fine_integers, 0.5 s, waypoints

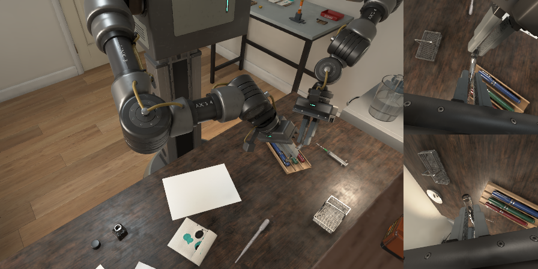R 517 57 110, 42 47 -77, -82 -16 -55, 12. L 505 120 117, 31 -49 -81, -95 -21 -23, 11. Base. Camera 823 -438 707, -60 37 -71, 52 85 0
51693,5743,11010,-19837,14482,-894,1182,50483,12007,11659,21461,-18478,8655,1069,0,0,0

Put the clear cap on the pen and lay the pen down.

51314,7010,11297,-19890,14272,-758,4,50590,11305,11745,21160,-18347,8940,0,-1,0,1
